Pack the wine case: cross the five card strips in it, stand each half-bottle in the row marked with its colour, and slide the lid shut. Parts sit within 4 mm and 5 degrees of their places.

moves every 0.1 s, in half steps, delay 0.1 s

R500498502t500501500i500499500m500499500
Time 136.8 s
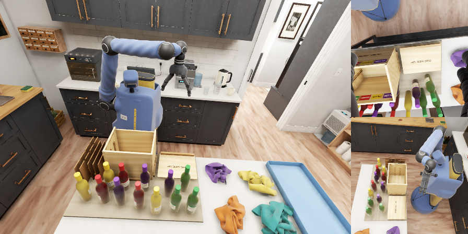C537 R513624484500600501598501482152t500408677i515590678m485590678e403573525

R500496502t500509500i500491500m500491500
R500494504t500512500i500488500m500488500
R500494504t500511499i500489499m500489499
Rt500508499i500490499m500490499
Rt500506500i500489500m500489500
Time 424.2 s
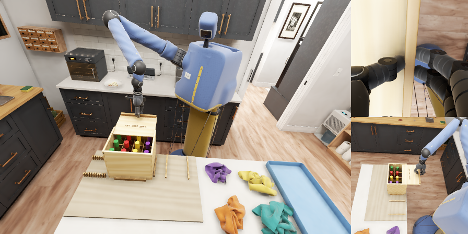C537 R449683490499600504501496600009t500484676i515516678m485516677e398541565

R503498428m500476489
R503498428
R504498426
R504496424e520506445
R504496424e522504446
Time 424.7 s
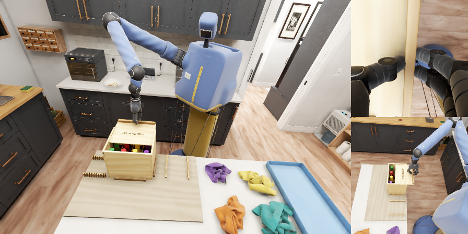C537 R449684471499600504501496600009t500484676i515516678m485516678e402542550

R505496430
R504496446
R503496464
R502496478
R503494486
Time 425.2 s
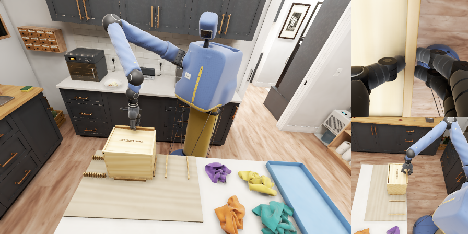C537 R449685456499600504501496600009t500484675i515516678m485516678e407543538

R503494486
R503494484
hold
hold
R504498500
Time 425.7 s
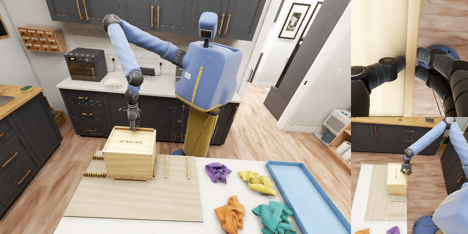C537 R449685454499600504501496600009t500485675i515517678m485517678e408544535

hold
hold
hold
R504496500t500527486i500475489m500475488
hold
R504498500
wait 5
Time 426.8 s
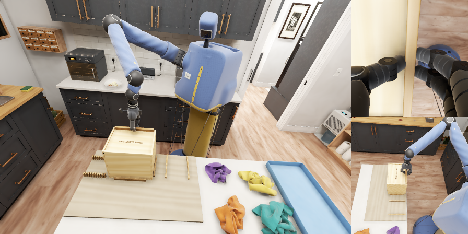C537 R449685454499600504501496600009t500485675i515516678m485516678e408544536

hold
R504496498t500515493i500486495m500486494
R504496496t500501500i500498500m500498500
R504496494t500499500i500501500m500501500
Rt500497500i500502500m500502500
Rt500496500i500502499m500502499
Rt500494500i500504499m500503499
Rt500495500i500503498m500503499
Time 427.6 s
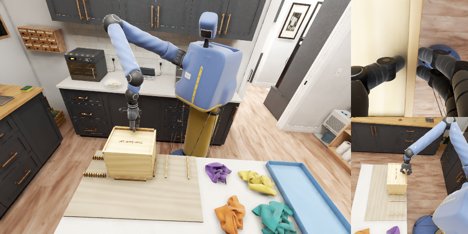C537 R449684453499600504501496600018t500481676i515521679m485522679e408544535

Rt500496500
Ri500501500
Rm500499500
R504486500t500497500i500502500m500501500
R504460500t500497501i500501500
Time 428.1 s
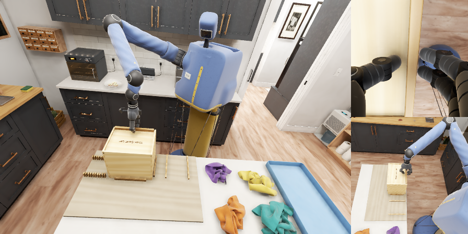C537 R449684453499600504501496600026t500476676i515525678m485524678e408544535

R504434502t500491501i500507500m500508500
R503410508t500489500i500510500m500511500
R503400516502500500500t500491500e513444539
R503398518e515442543
R505414516e513454537
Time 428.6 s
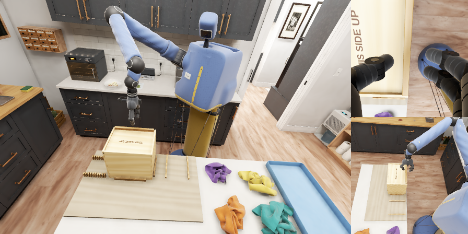C537 R449664455499600504501496600048t500464677i515534678m485535678e410533543

R503436512e508468527
R503460508e505482516
R502482502
hold
hold
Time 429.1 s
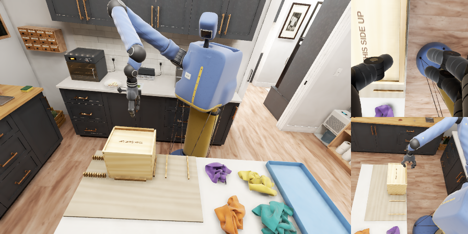C537 R449652457499600504501496600050t500463677i515535678m485536678e413525550

hold
hold
hold
hold
R504498500
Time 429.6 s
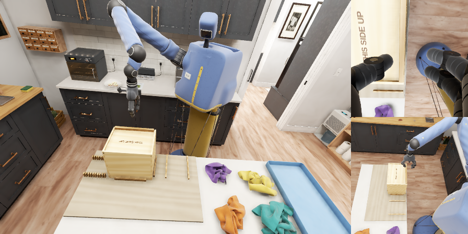C537 R449652458499600504501496600050t500463677i515535678m485536678e413524550

hold
hold
hold
hold
hold
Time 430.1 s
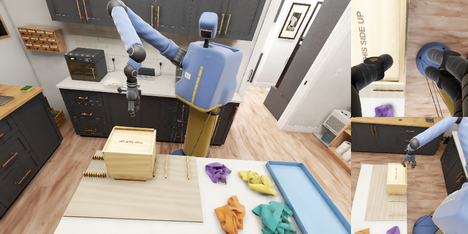C537 R449652458499600504501496600050t500463677i515535678m485536678e413524550

done
